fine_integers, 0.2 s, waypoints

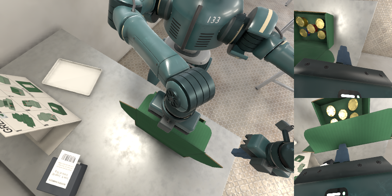R 510 71 268, 0 -1 -100, 8 100 -1, 0. L 460 329 196, -4 -19 -98, 23 95 -19, 0. Base. Camera 646 51 670, -41 -15 -90, -47 88 6
51016,7051,26814,1253,31371,-102,0,46013,32884,19636,-3719,-30889,2959,0,0,0,0

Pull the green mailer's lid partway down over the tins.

49417,7099,26204,1254,31379,-162,0,46062,32877,19585,-3688,-30879,2961,25,1,-1,-1
